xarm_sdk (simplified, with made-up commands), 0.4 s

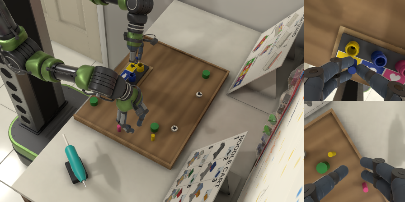R 591 -189 135, 23 -11 -97, -45 -89 0, 18, tips 0 -18 146, 12 17 147, -12 17 147. L 422 97 113, -2 9 -100, 25 -96 -9, 3, tips 0 11 145, 12 -9 147, -12 -10 146. Base. Camera 962 -787 1201, -28 54 -80, 87 50 3
right.set_servo_cartesian([590.7, -188.7, 134.9, -179.9, -15.0, -26.5])
right.set_gripper_position(123)
right.move_thumb(0.0, -18.1, 145.6)
right.move_index(11.5, 17.3, 146.7)
right.move_middle(-11.5, 17.3, 146.7)
left.set_servo_cartesian([422.3, 96.9, 112.9, -174.9, 0.0, 14.4])
left.set_gripper_position(21)
left.move_thumb(0.0, 10.6, 145.3)
left.move_index(11.5, -9.3, 146.9)
left.move_middle(-11.5, -10.1, 146.1)
base.move(0.0, 0.0, 0.0)

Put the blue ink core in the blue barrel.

right.set_servo_cartesian([590.4, -188.8, 135.0, -179.9, -15.0, -26.5])
right.set_gripper_position(122)
right.move_thumb(0.0, -18.1, 145.8)
right.move_index(11.5, 17.1, 146.9)
right.move_middle(-11.5, 17.1, 146.9)
left.set_servo_cartesian([435.7, 47.6, 108.5, -174.4, 0.1, 14.5])
left.set_gripper_position(0)
left.move_thumb(0.0, 5.9, 143.7)
left.move_index(11.5, -3.3, 144.9)
left.move_middle(-11.5, -8.1, 145.1)
